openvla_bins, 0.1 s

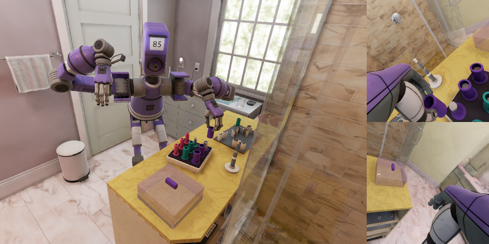R -341 -108 855, -9 88 46, 17 47 -86, 96, tips 15 -12 123, 21 106 124, 4 106 125, -13 107 122. L 143 27 970, -8 88 47, -66 -40 63, 26, tips 15 -27 124, 23 -68 125, 6 -68 125, -10 -43 56. Base. Camera 621, 8 -88 -47

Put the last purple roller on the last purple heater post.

128 128 128 128 128 128 255 128 128 128 128 128 128 128 128 128 128 128 128 124 131 125 128 129 128 31 128 128 128 128 128 128 128 128 128 128 128 128 128 128 128
